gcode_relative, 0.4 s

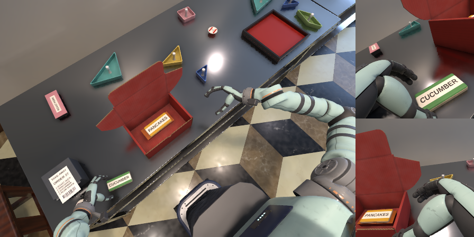R 427 -211 189, 21 79 -57, 97 -25 0, 69, tips 12 -2 105, 18 80 105, 3 80 105. L 458 288 51, -5 -41 -91, -97 25 -6, 64, tips 13 -1 105, 18 -77 105, 4 -78 105. Base. Camera 255 93 826, 30 -24 -92, -63 -77 -1

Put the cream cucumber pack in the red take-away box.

T1 G91 G1 X0.3 Y-0.3 Z-0.1
T2 G91 G1 X1.8 Y-30.1 Z-26.0 A0.0 B0.0 C0.0 S60.5
T2 M100 (thumb) 0.0 -1.0 0.1
T2 M100 (index) -0.5 0.1 0.0
T2 M100 (middle) 0.0 -0.1 0.0
